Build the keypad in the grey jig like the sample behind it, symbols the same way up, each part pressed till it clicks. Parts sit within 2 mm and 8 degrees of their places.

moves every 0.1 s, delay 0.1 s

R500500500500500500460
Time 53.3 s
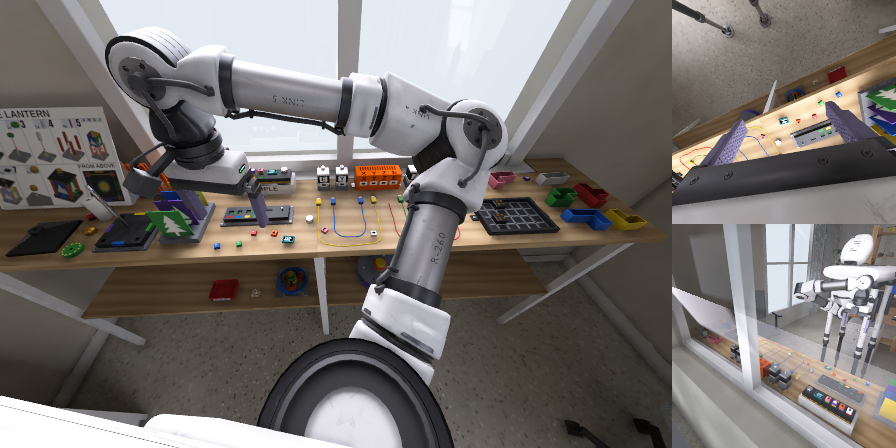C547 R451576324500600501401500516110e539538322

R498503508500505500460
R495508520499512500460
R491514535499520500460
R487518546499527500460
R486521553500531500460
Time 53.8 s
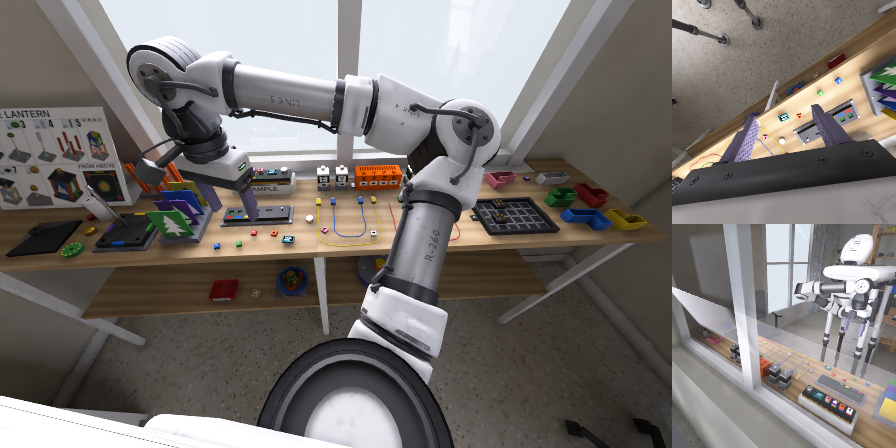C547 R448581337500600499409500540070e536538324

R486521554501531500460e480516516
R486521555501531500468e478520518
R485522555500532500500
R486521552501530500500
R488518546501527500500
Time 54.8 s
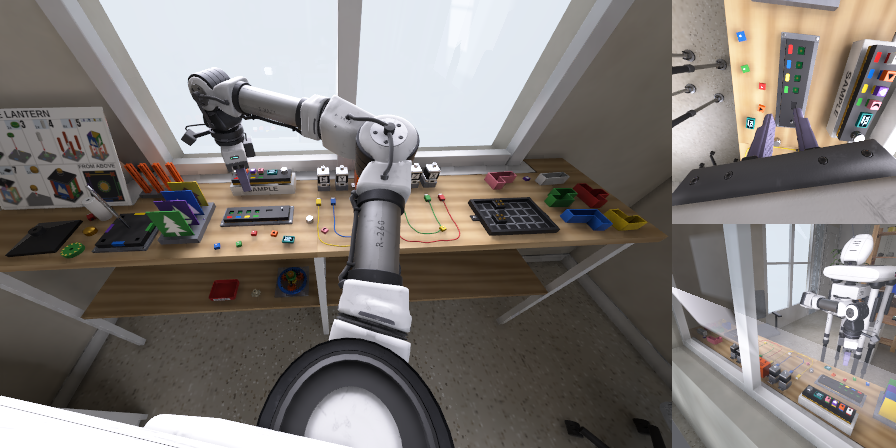C547 R438596375500600500464500593027e518547334

hold
R500501499500501500500
R499511494500505500500
R499523488500510500500
R499535481500515499500
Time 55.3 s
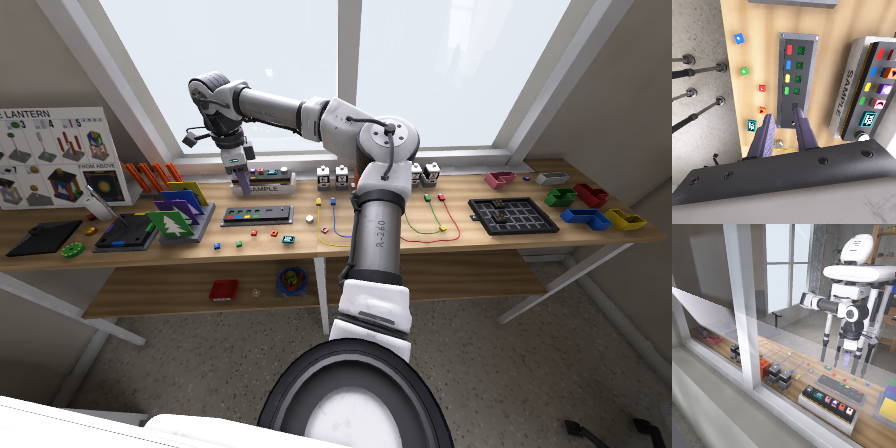C547 R438601373500600500470500596027e520548334

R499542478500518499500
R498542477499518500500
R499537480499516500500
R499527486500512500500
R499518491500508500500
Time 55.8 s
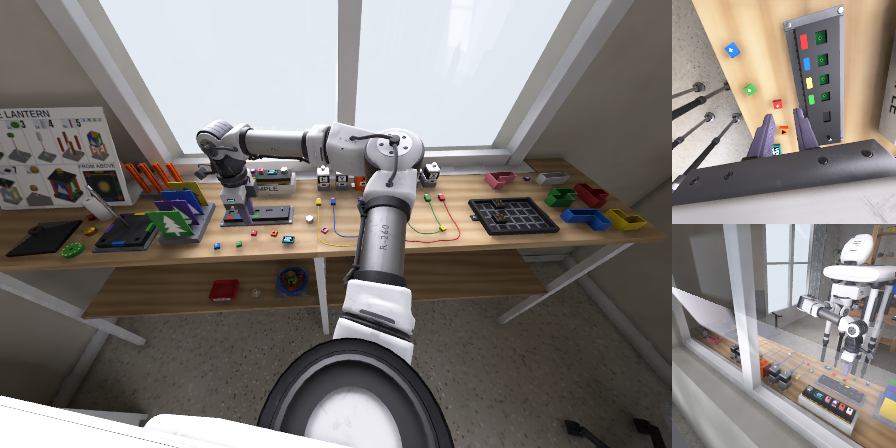C547 R437618364500600500497500600027e523553334

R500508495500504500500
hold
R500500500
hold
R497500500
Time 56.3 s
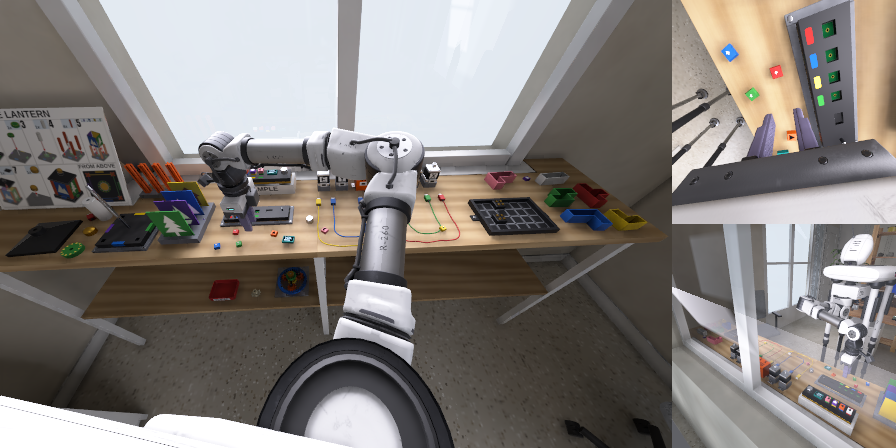C547 R437622362500600500502500600027e523554335

R483500500500498500500
R470500501500495500500
R469500502500495500500
R478500501500497500500
R490500500
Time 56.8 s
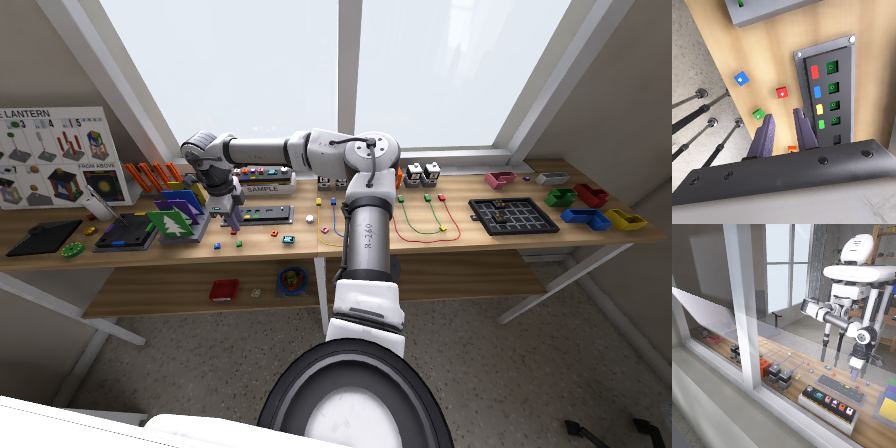C547 R426622362500600500496500600027e513555337

R497500500
hold
hold
R494500501
R489500501500499500500
R489500501
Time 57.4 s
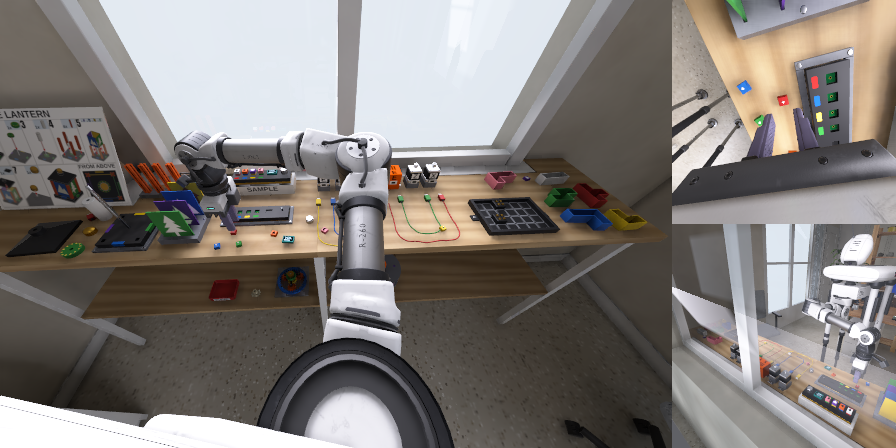C547 R423622363500600500496500600027e510556337

R493500501
hold
hold
hold
R500512499
R499522499500499500500
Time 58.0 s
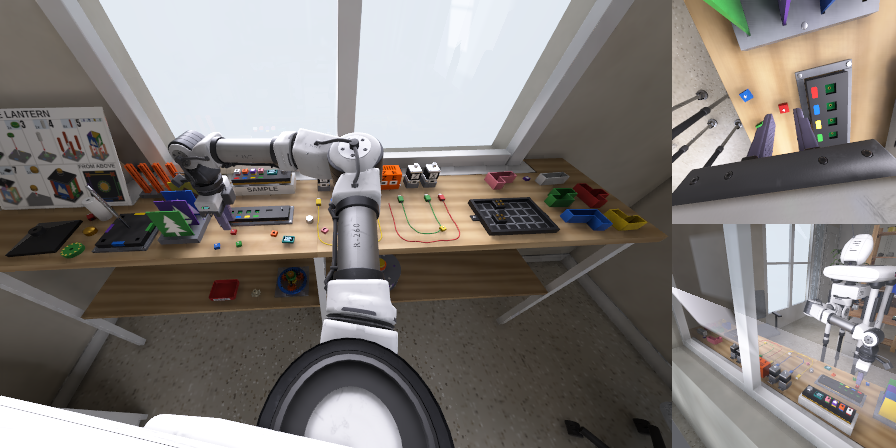C547 R421622363500600500495500600027e508556338

R499524500
R499516500
R500508500
hold
hold
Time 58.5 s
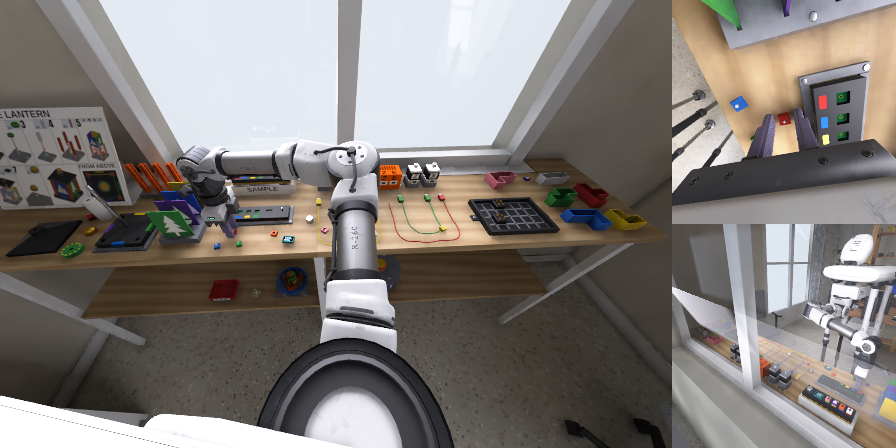C547 R421630363500600500494500600027e508560339

R500500500500500501473
hold
R500500500500500500500
hold
hold
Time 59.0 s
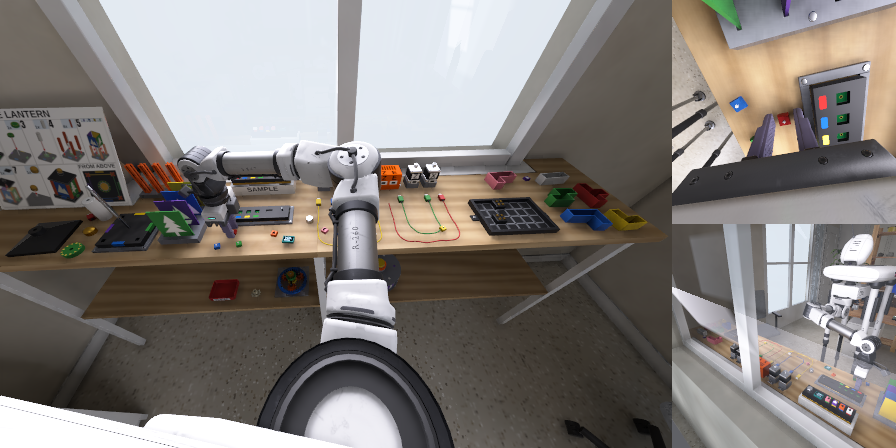C547 R421630363500600500494500600023e508560339

hold
hold
hold
R499487503
R497475508
R493467521
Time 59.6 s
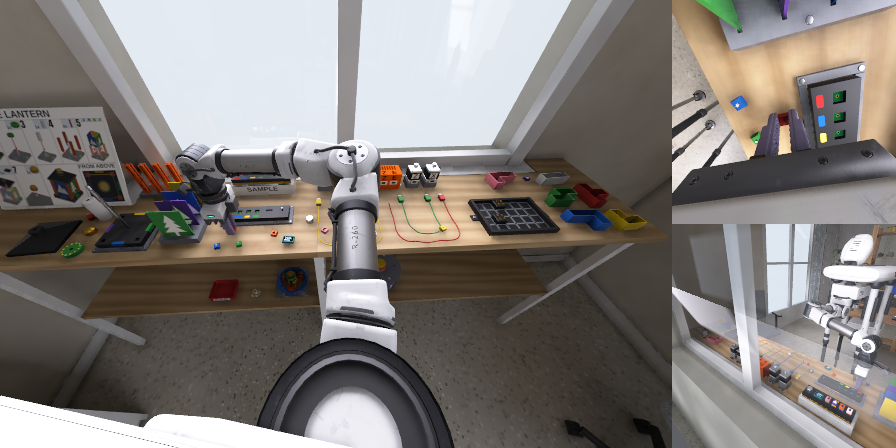C547 R421625364500600500494500600014e507558338

R489471533
R488482536
R490495530
R494506520
R496511512
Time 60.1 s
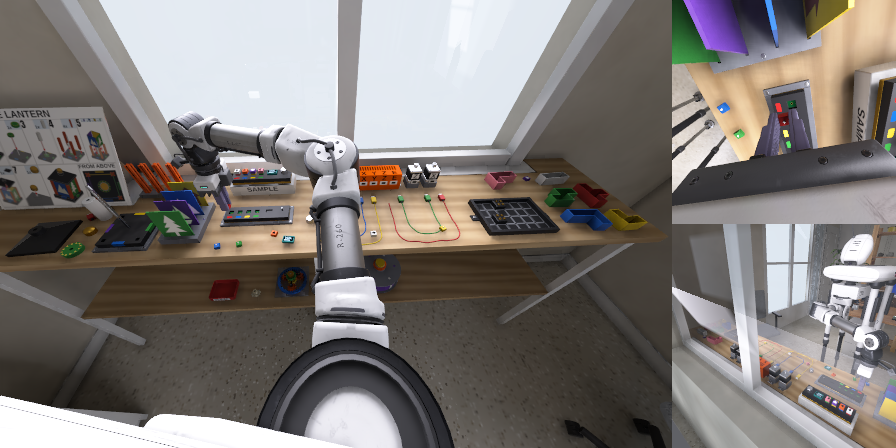C547 R416618378500600499494501600014e498557338

R498514506
R499513503
R500509501
hold
hold
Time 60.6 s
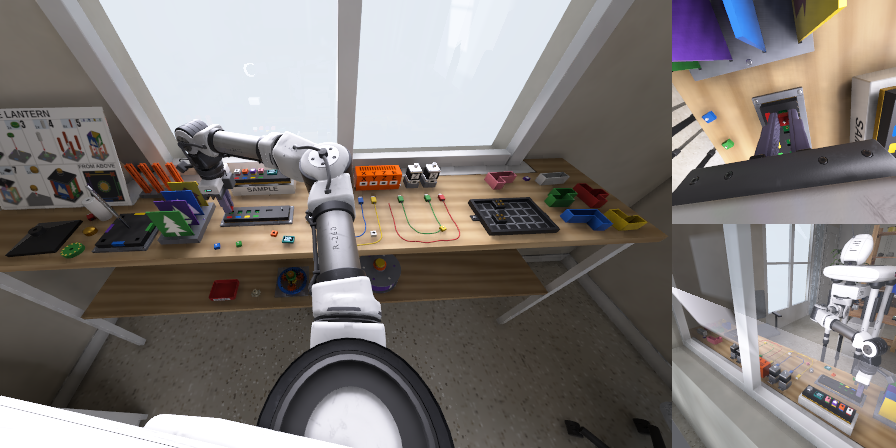C547 R415623381500600500494500600014e496561339

hold
R500502499500501500500
R500504499
R500506499
R500506500
R500506500
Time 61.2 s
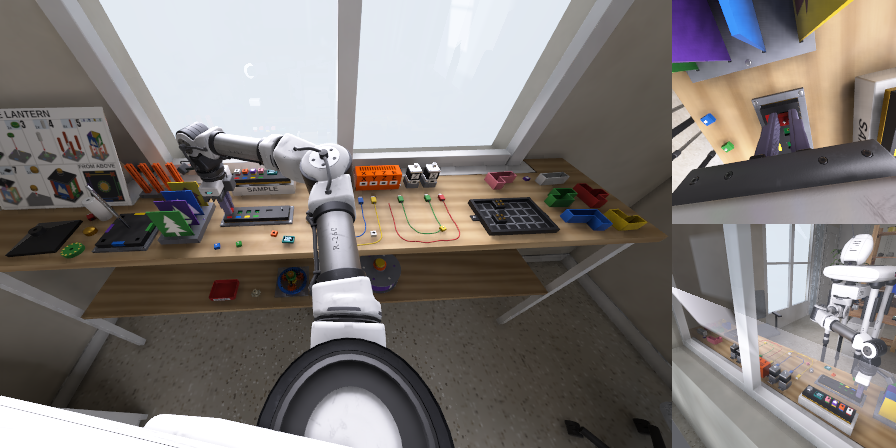C547 R415625380500600500495500600014e496562339

R500507500
R500512500
R500516500
R500515500
hold
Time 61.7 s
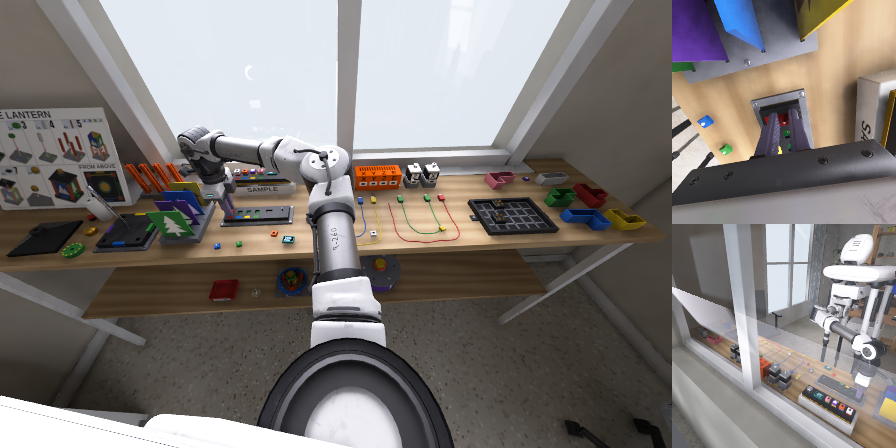C547 R415626381500600501495499600014e495563340

hold
R500507500
R500501500499500500513
R500500500
hold
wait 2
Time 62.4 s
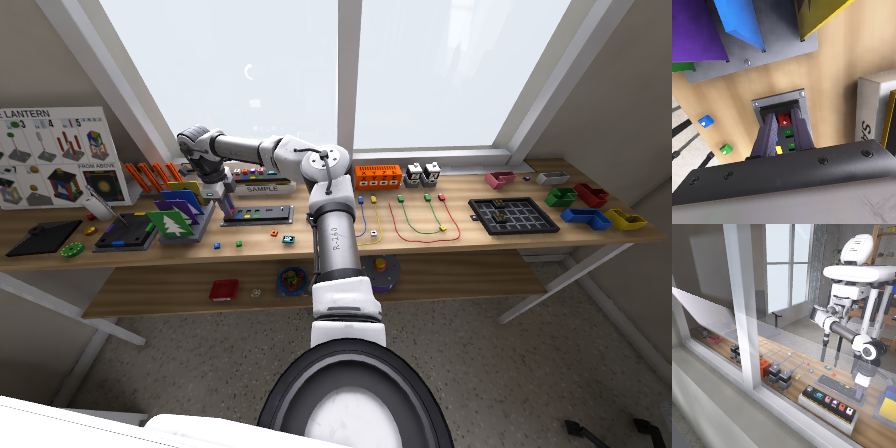C547 R415626380500600500495500600027e496562339

hold
R500498500
R500492498
R502485495500498500500
R507483485500495500500
R513485475500491500500
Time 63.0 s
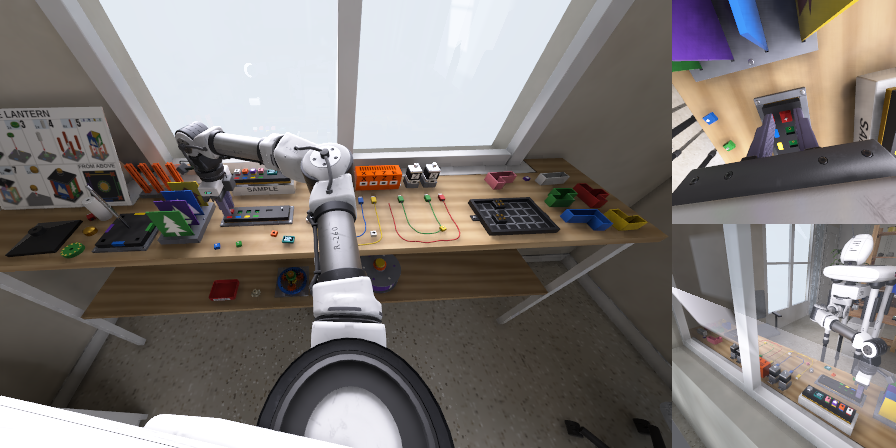C547 R416623379500600500494500600027e497561339

R519492463500487500500
R522499454500485500500
R522505453500485500500
R519506459500486500500
R515505470499489500500
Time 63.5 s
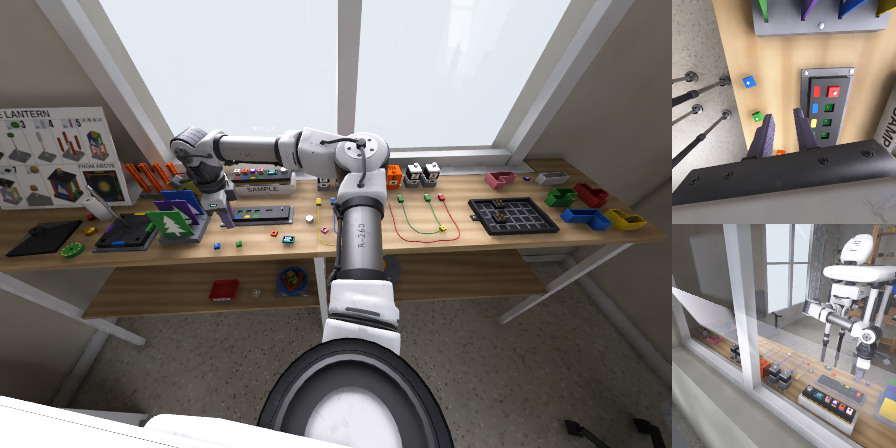C547 R425620359500600501471499596027e515555337

R510503480499493500500
R505502490
hold
hold
hold
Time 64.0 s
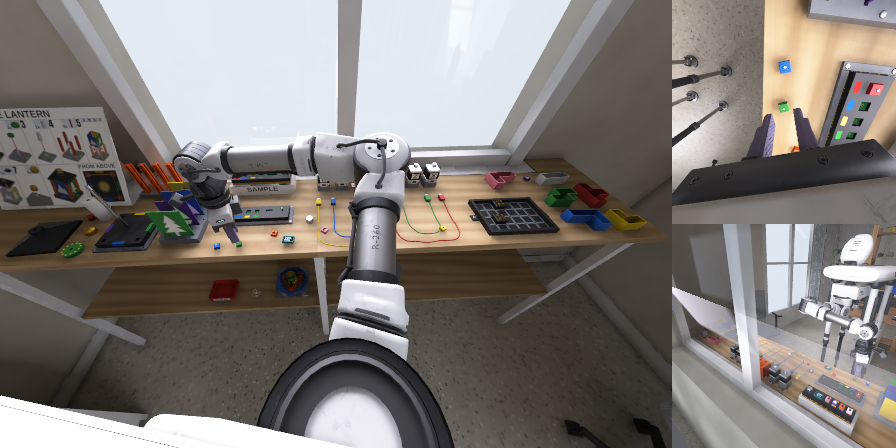C547 R429621352500600500463500593027e518555336

R499512499
R498522498500501500500
R498524499
R500516500500501500500
R500508500
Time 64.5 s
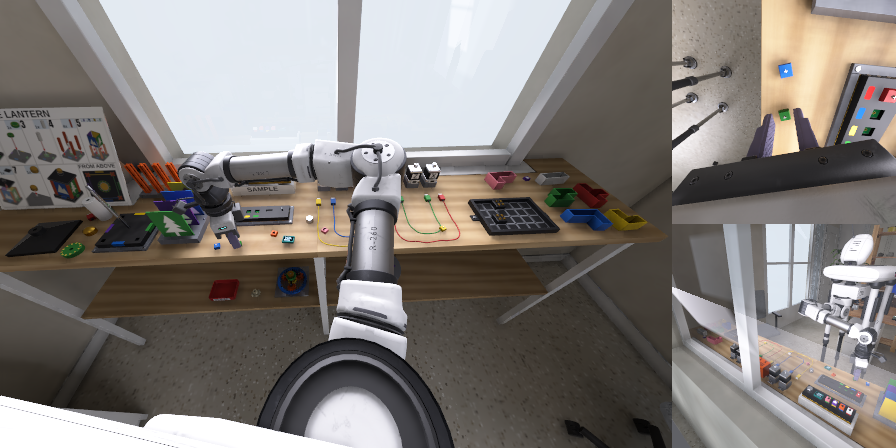C547 R428629351500600500463500593027e517559337

hold
R500501500
R500500500500500500473
hold
hold
hold
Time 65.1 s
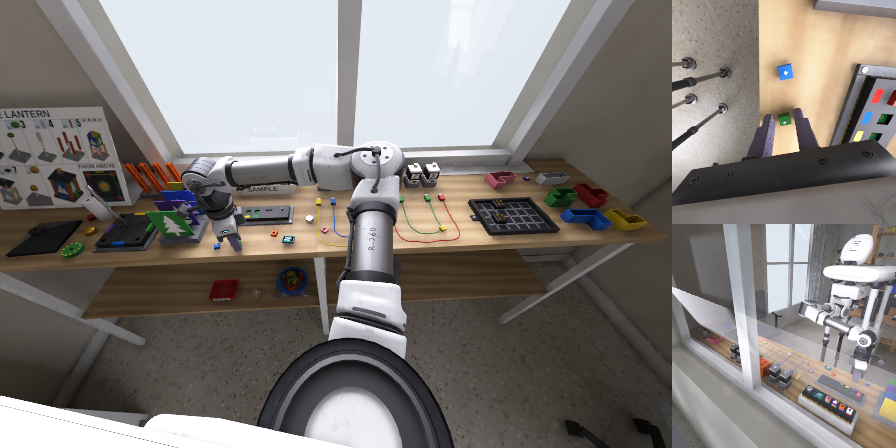C547 R428630351500600500464500593022e517559337

hold
hold
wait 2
R501488503500501500500
R502476507500502500500
R504468518500505500500
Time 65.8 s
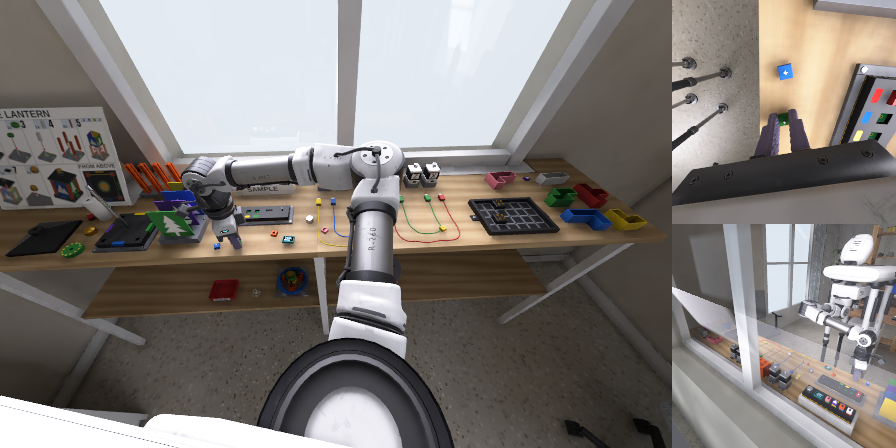C547 R429627352500600500465500594014e518557337

R507469530500509500500
R509477542500513500500
R510487547500514500500
R510499547500514499500
R510507543500513499500
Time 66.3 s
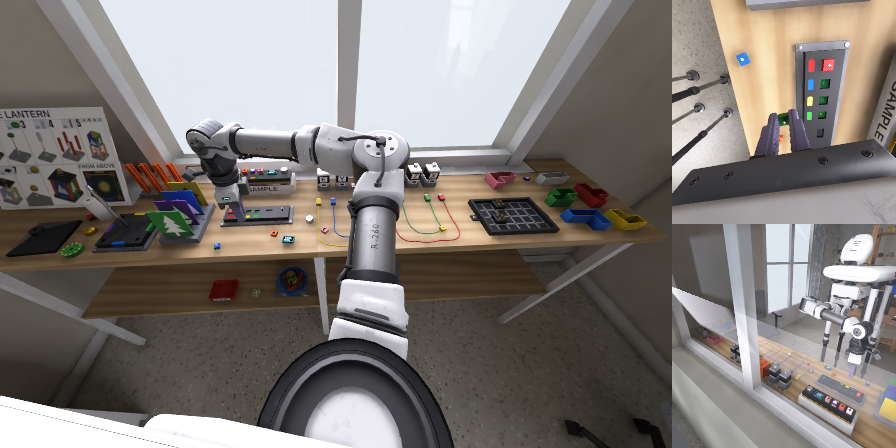C547 R433616370500600499483500598014e516555336

R507513531501509500500
R504515517501505500500
R501513507501502500500
R500510503
R500506501
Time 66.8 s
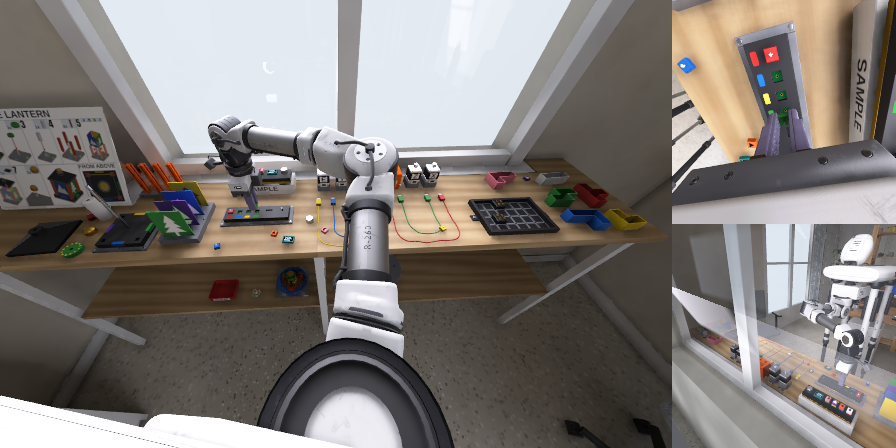C547 R435621381500600500494500600014e515558337

R500503500
hold
hold
R500502500
R500505499
R500506499
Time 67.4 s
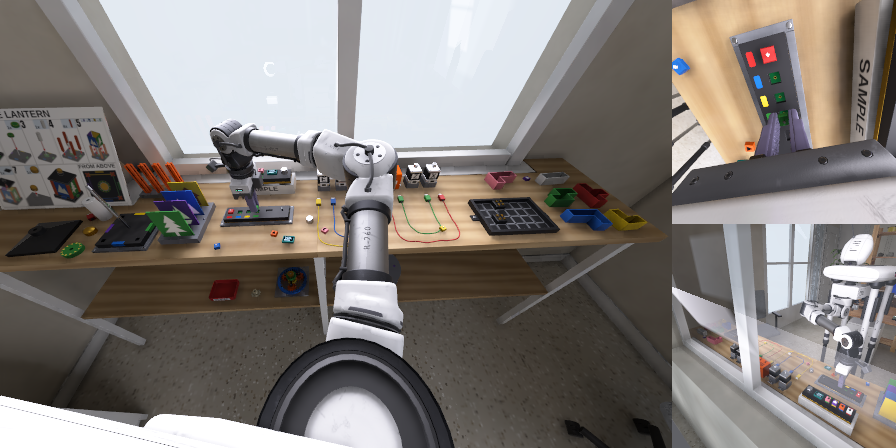C547 R435624381500600500494500600014e515559338

R500506500
R501506501
R501508501
R501512500
R500517500
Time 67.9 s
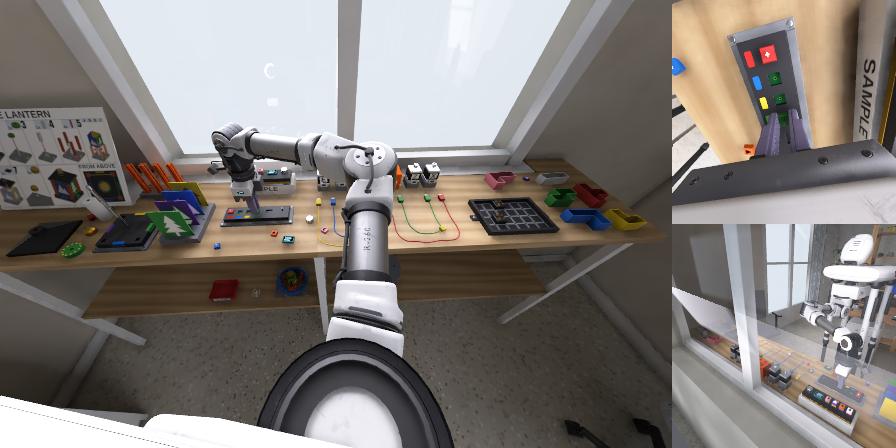C547 R435625382500600500494500600014e515560338

R500516500
hold
hold
R500507500
R500501500499500500513
R500500500
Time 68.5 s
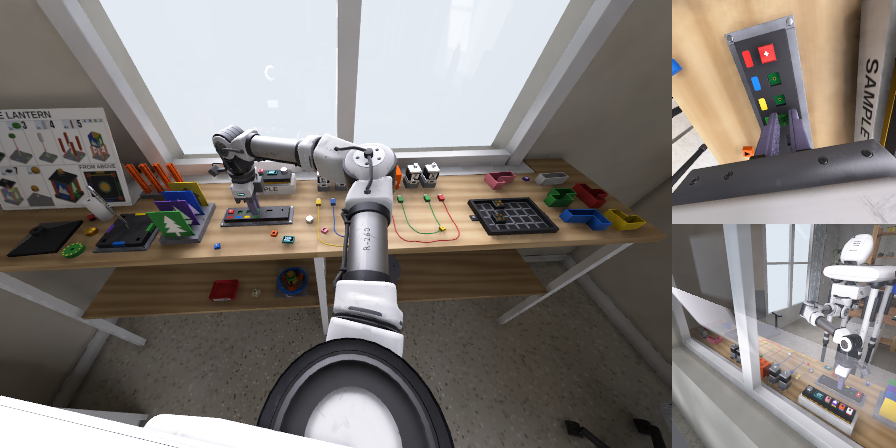C547 R436626382500600501494499600014e515560338

hold
hold
hold
R500500500
R500499500
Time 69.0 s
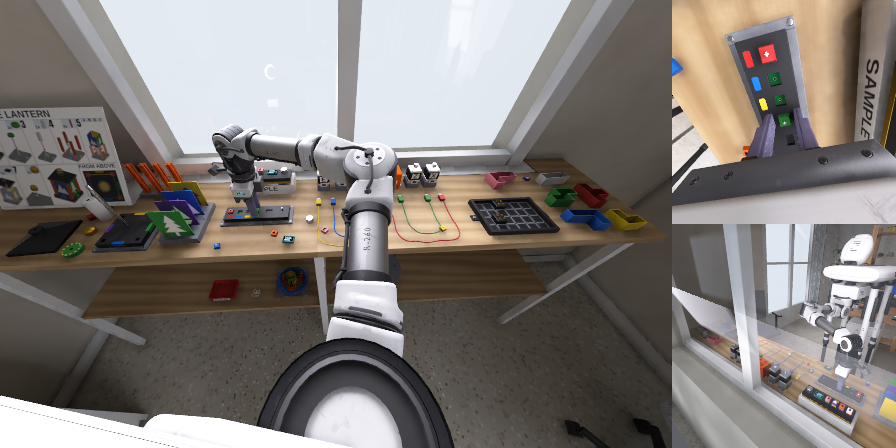C547 R436626381500600500494500600027e515560338

R499493498
R497487496500499500500
R492484489500497500500
R487485481500495500500
R480490469500493500500
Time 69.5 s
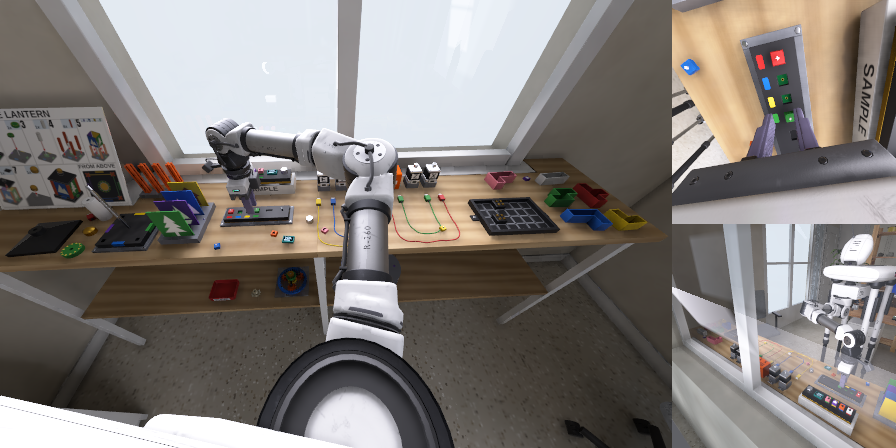C547 R433620377500600500491500600027e514557337

R474495462500490500500
R471501457500489500500
R471505458500489500500
R474506462499490500500
R477505467499491500500
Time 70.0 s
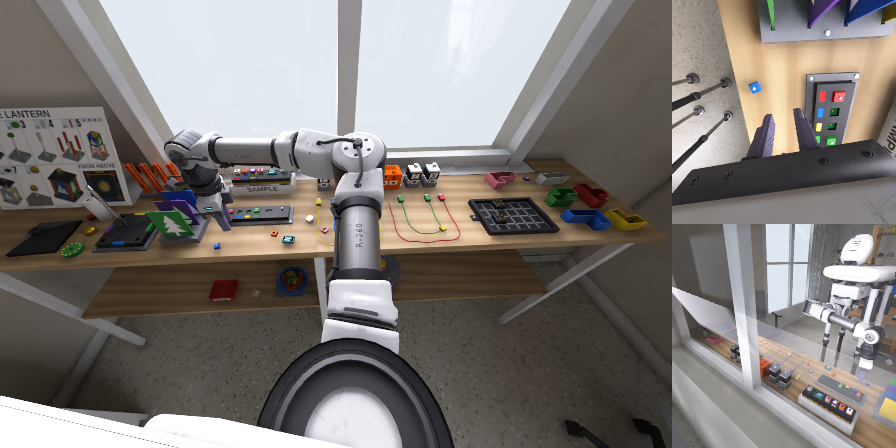C547 R419621357500600500473500596027e507556338

R484504475500494500500
R489503483500496500500
R495501492
hold
hold
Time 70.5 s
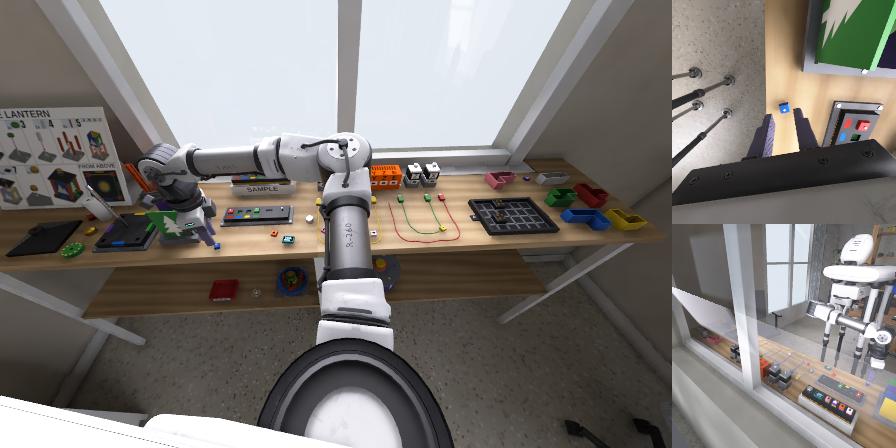C547 R414622349500600500467500594027e503556338

hold
R500500500
R500506500
R500517500500499500500
R500523500
R499520500
R500513500
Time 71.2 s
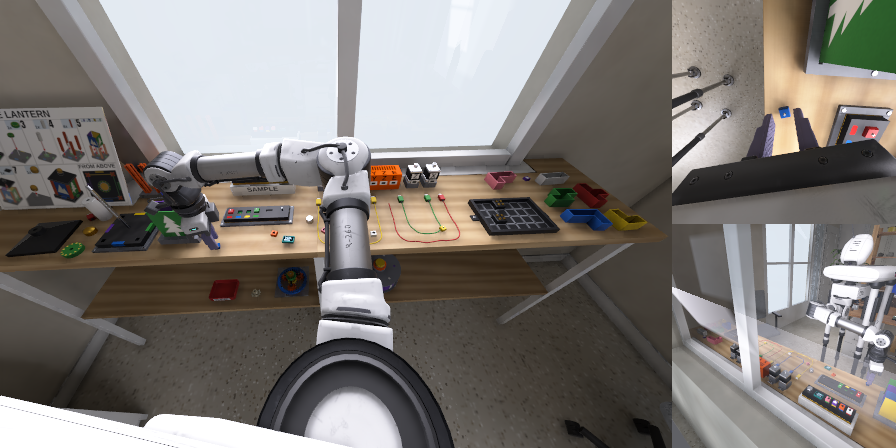C547 R414627349500600500466500594027e503559338

hold
hold
hold
R500500500500500500473
hold
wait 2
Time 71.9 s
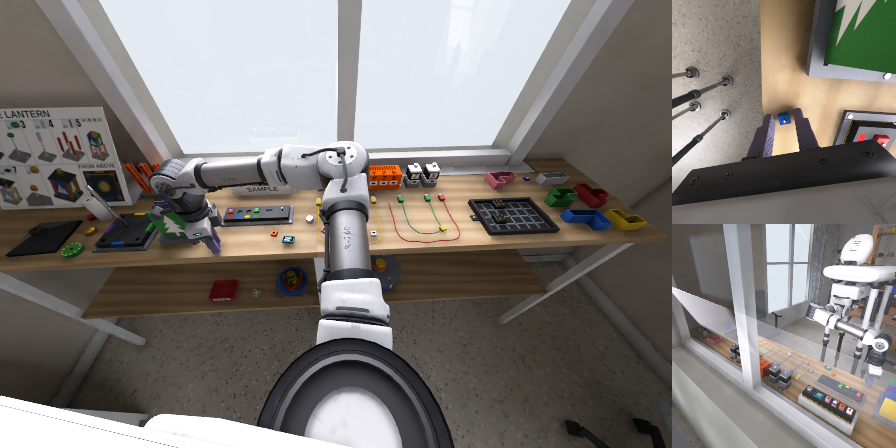C547 R414630349500600500466500594027e503560339

hold
hold
hold
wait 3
R500487503
R502475508500502500500
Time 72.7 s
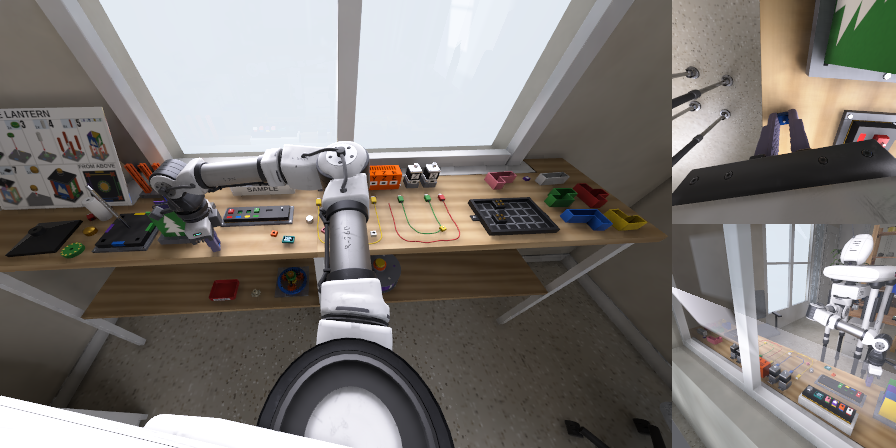C547 R414630349500600500466500594014e503560339

R505468519500505500500
R509471531500509500500
R512477543500512500500
R514487548500513500500
R514499549500513500500
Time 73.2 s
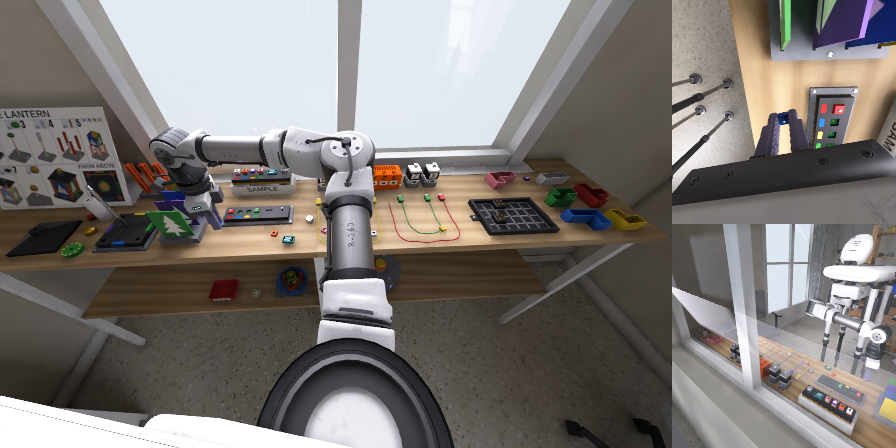C547 R418616364500600500479500598014e504555338

R512508545500512500500
R508513531501508500500
R505515517501505500500
R503513507
R501511503
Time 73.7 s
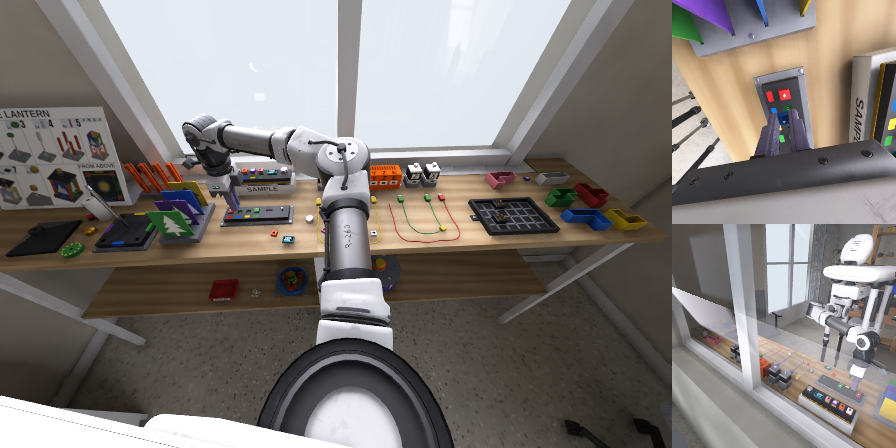C547 R423621380500600500494500600014e503559339

R500506501
hold
hold
R499502500
R499505501
R499506501
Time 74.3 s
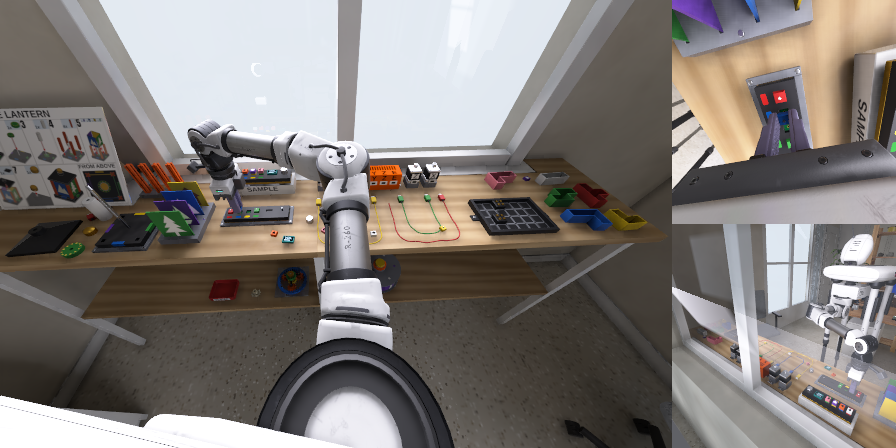C547 R422624381500600500494500600014e503561339

R500506500
R500506500
R500508500
R500512500
R500517500
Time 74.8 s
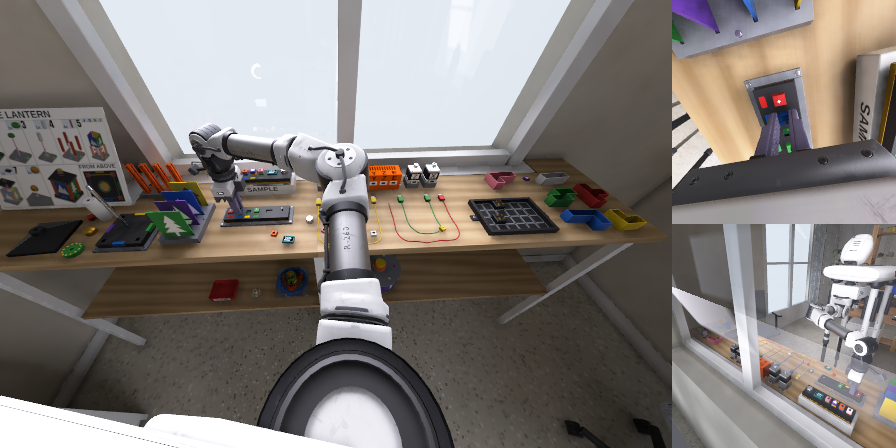C547 R422625381500600500494500600014e503562339

R500516500
R500514500
hold
hold
R499507500
R499501500499500500513
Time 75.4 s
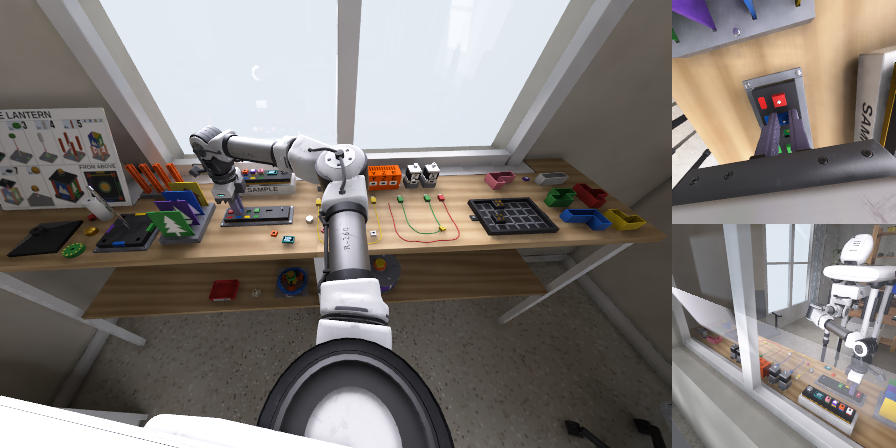C547 R422626381500600501494499600014e502562340

R499500500
R499500500499500501500
R500500500
R501499500
R504491500
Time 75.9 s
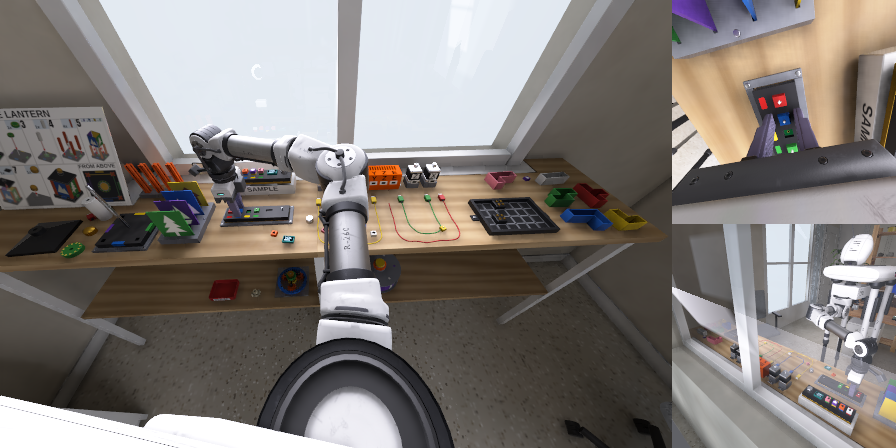C547 R422626381500600500495500600027e503562339

R509483499
R524477498
R540476496
R552480495
R557486495
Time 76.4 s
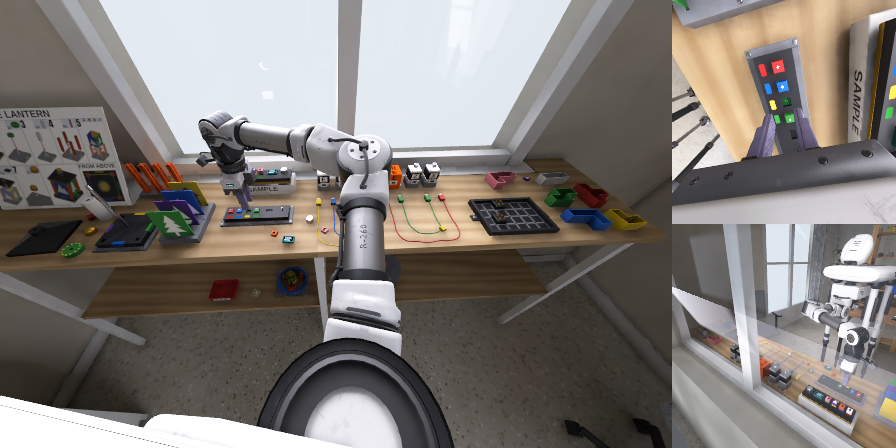C547 R437616379500600500495500600027e517555336

R558492494
R559494494
R559496494
R560498495
R559499495
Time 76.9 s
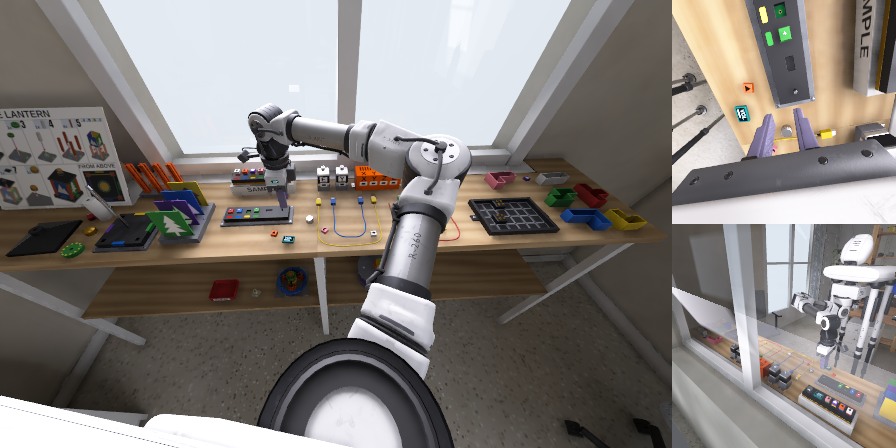C547 R467613376500600500495500600027e543552327

R559500495
R559501494
R559501494
R559502495
R559502495
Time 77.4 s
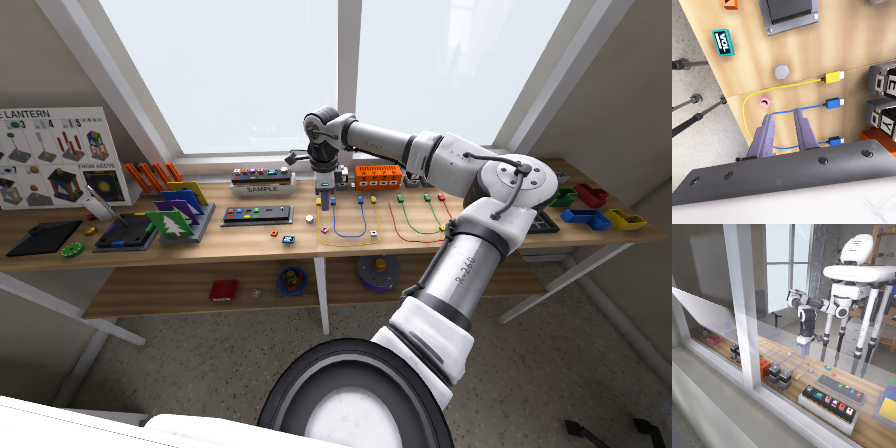C547 R498613374500600500495500600027e564553311

R559503495500500500500
R559503495
R559503495
R559502495
R559502495
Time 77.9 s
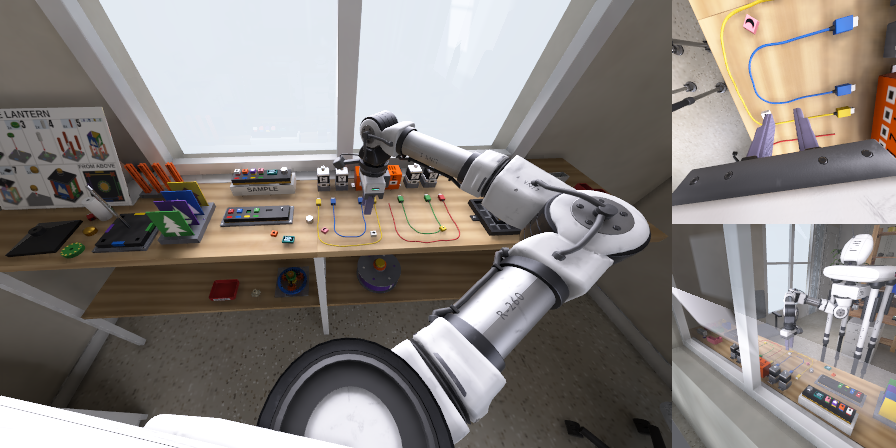C547 R525614371499600500494500600027e575555298

R559503495
R559503495
R559503495501500500500
R559503494
R558503494
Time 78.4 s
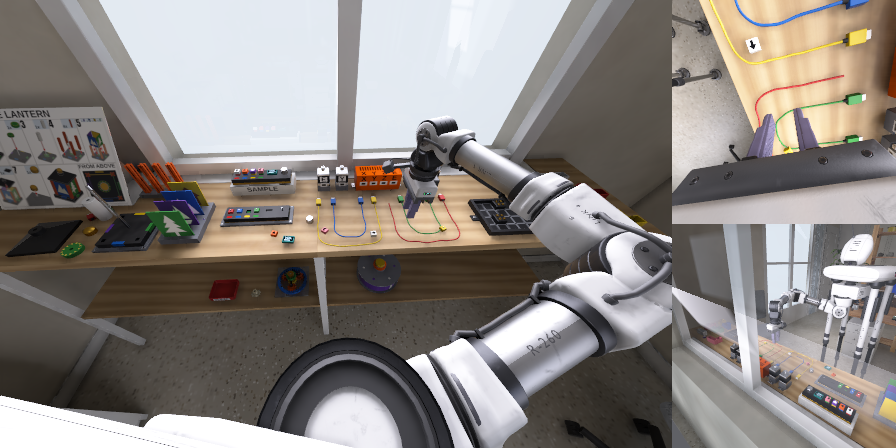C547 R558616368499600500494500600027e585559281

R554502495
R546502496
R534501498500500499500
R523501499
R511500499
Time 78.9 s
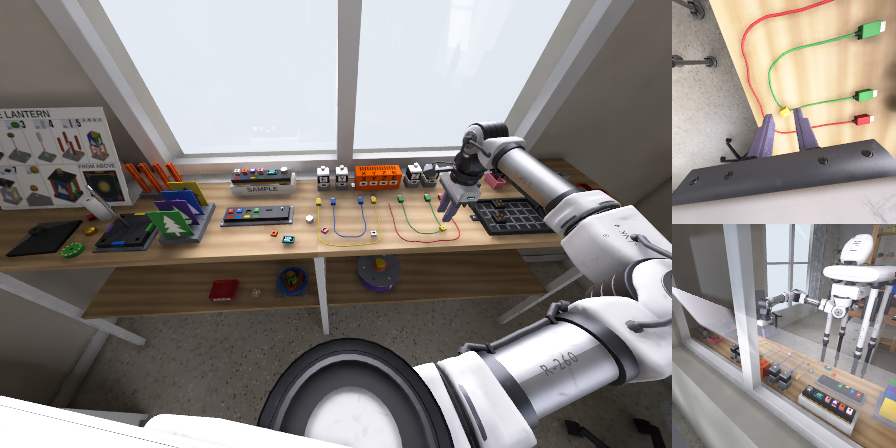C547 R579617366500600500494500600027e587560276

hold
R500500500
hold
R500501501500499500500
R500507500500490500500
R502515500500481500500
